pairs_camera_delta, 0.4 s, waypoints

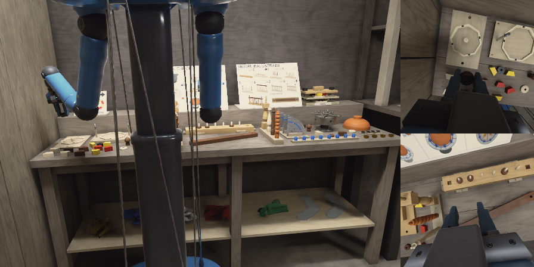R 31 -191 1556, -3 70 71, 100 -4 8, 41. L -726 -107 1461, -1 82 57, 100 -4 8, 29. Base. Camera 478, -3 -96 -27

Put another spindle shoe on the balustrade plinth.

R: position x=+0 y=+0 z=+1 rotation rx=-0.2 ry=+0.0 rz=+0.0 | L: position x=+5 y=-9 z=+1 rotation rx=+1.1 ry=-0.2 rz=-0.1 grip=-29 | base forward=+0 left=+0 turn_left=+0.0
